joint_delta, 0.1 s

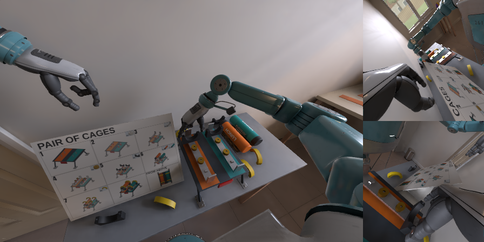R joints 72 53 -61 103 102 -73 -45, 467 -188 937, 0 0 -100, 3 100 0, 64, tips 15 -7 124, 15 99 126, 6 44 67. L joints 111 37 -78 82 121 -82 -38, 513 122 1133, 0 0 -100, -3 100 0, 19, tips 16 -22 124, 16 -70 125, 7 -43 74. Torso joints 270. Base. Head -21 43. Camera 160 -29 1329, 68 -26 -69, -35 -94 0

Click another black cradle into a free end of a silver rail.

R509500506502506489507498t500502501i500500500m500500505 L500500500500500500500501t500500500i500500500m500500500 B500500500
